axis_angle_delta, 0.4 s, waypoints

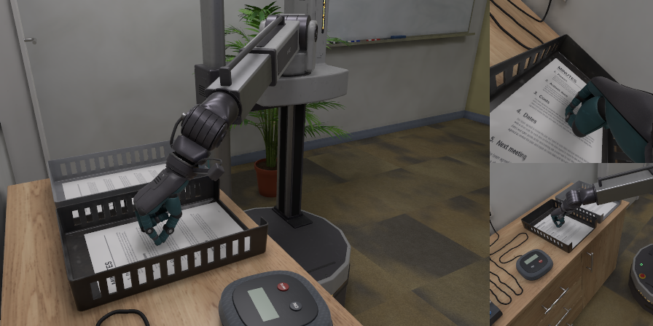R 556 -611 777, 0 2 -100, 0 -100 -2, 0, tips 17 46 116, 18 54 120, 6 32 75, -8 28 67, -17 31 58. Camera 1230 -770 1216, -82 42 -39, 46 89 -1

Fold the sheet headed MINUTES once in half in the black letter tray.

position: 0.0 0.0 0.4; rotation: 0.13 0.41 0.90 0.7; thumb: -0.2 -0.5 0.6; index: -0.3 1.2 0.3; middle: 0.0 0.4 1.2; ring: -0.1 0.3 1.1; little: -0.1 0.1 1.3
